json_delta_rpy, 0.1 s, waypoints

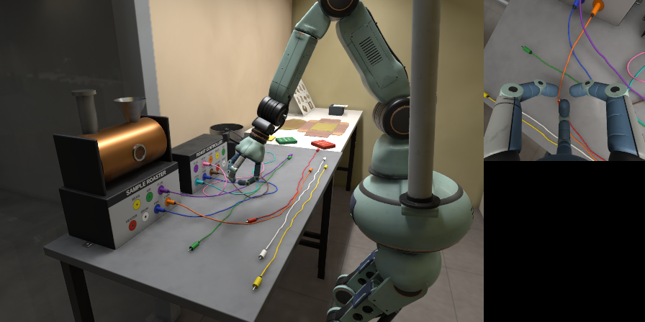R 418 210 133, 37 37 -86, 5 -93 -37, 20, tips 0 -18 133, 15 9 133, -16 9 133. Base. Camera 4 1033 534, 40 -85 -34, -91 -42 -1

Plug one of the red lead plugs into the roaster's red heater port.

{"arm": {"position": {"x": -54.0, "y": -32.0, "z": -33.9}, "rotation": {"roll": 9.8, "pitch": 10.0, "yaw": -9.0}, "grip": 0.15, "thumb": {"thumb_x": 0.0, "thumb_y": 0.1, "thumb_z": 0.1}, "index": {"index_x": 0.2, "index_y": 0.2, "index_z": 0.1}, "middle": {"middle_x": -0.1, "middle_y": 0.1, "middle_z": -0.1}}, "base": {"forward": 0.1, "left": 0.0, "turn_left": 0.0}}
